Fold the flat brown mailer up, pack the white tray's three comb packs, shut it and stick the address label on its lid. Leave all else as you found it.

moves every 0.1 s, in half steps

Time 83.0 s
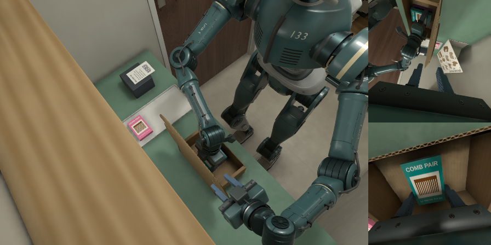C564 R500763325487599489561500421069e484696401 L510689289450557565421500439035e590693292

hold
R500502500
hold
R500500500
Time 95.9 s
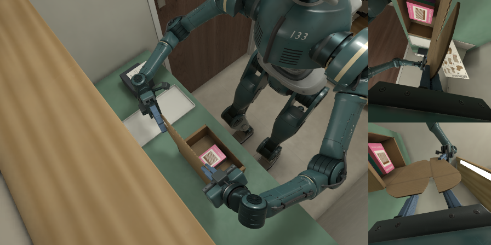C564 R466717344547500412500400500060e477714458 L500700302451557566421501439002e587701297

R554500521500484500500
R556500520500484500500e502500518
R560500512500486500500e502500513 L494500497499494501500
R559500498500490500500e504504504
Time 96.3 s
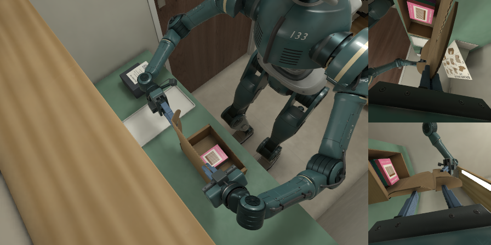C564 R477717348555500416500400500060e478714462 L500700303453557567418502442003e586701297

R558500486499494501500e507508496
R552500472496500504500e507512490
R543502463493506510500
R531502458488512519500
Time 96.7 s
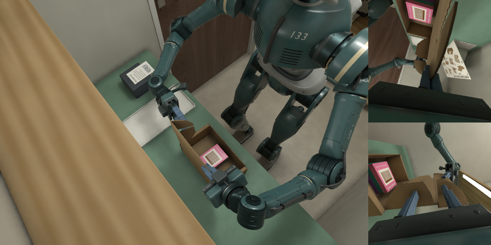C564 R486717342552500415506400503060e479716461 L500700302452557566419501441002e586701297

R521502457484514526500
R510502457481514534500
R502502460477514542500
R492502465477512542500
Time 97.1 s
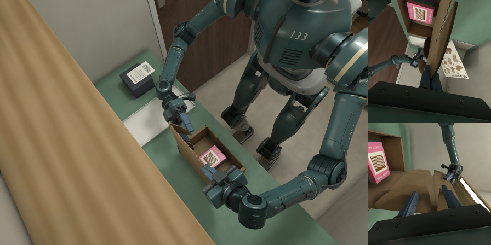C564 R487718334543500410533407515060e483721457 L500700302450558565421500439002e587701297

R485502472483508536500
R487500482489504523500
L502502504
hold
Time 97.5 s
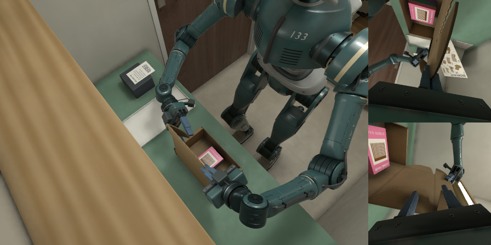C564 R486719331541501409546413520060e484722453 L500700302449557564422500438002e588702297

hold
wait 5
R500496500500500497500
R510494515508496480500
R519492535517490461500e488484530
